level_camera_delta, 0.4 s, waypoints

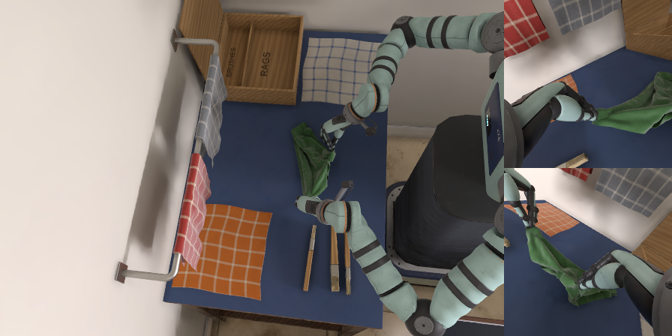R 120 1264 587, -4 94 -34, -99 0 12, 0, tips 11 36 105, 18 39 105, 2 42 106. L 45 1263 421, 6 90 42, 99 0 -13, 0, tips 11 -37 105, 18 -39 104, 8 -45 108. Base. Camera 1364, -8 92 38, 100 9 0

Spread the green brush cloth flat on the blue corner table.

R502500506t504524490i498488495m503492496 L500500500500500500501t505475489i498513493m497513494 B500500500
